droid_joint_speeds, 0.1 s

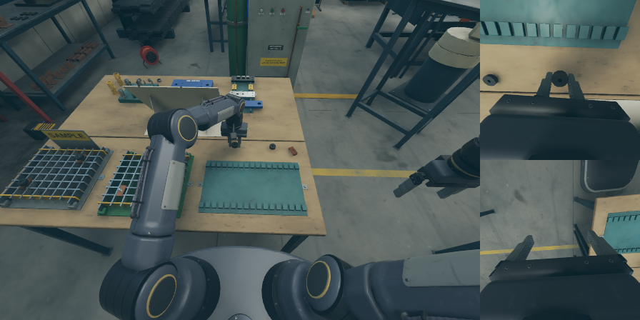R joints 21 -1 -19 98 -17 71 -36, 294 -489 259, 0 0 -100, 0 100 0, 110. L joints -14 70 4 50 -25 68 23, 630 43 64, 0 0 -100, 6 100 0, 31. Torso joints 522. Base. Camera 47 1 723, 60 2 -80, 3 -100 0

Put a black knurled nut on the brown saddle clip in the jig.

[0.00, 0.00, 0.00, 0.00, 0.00, 0.00, 0.00, 0.00, 0.08, -0.62, -0.14, 0.71, 0.11, -0.15, 0.54, 1.00, 0.000, 0.000, 0.000, 0.00]
